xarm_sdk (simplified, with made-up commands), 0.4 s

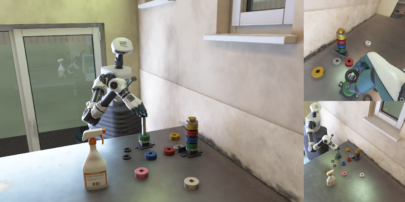R 563 -365 203, 17 44 -88, 93 -36 0, 28, tips 17 15 125, 15 72 126, 7 44 68, -10 42 60, -21 41 54. Base. Camera 1416 -1449 665, -57 78 -27, 81 58 -3
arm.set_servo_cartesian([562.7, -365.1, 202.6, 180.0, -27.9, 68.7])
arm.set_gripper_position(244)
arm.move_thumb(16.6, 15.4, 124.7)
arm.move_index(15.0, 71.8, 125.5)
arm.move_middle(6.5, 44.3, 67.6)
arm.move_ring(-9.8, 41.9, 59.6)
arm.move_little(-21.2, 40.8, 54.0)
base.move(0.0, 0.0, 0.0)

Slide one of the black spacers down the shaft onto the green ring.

arm.set_servo_cartesian([563.1, -364.8, 166.7, 179.9, -28.0, 68.8])
arm.set_gripper_position(112)
arm.move_thumb(16.7, 20.9, 124.3)
arm.move_index(15.6, 66.2, 124.8)
arm.move_middle(6.6, 44.3, 67.7)
arm.move_ring(-9.9, 41.9, 59.5)
arm.move_little(-20.9, 40.9, 53.6)
base.move(0.1, -0.1, 0.0)
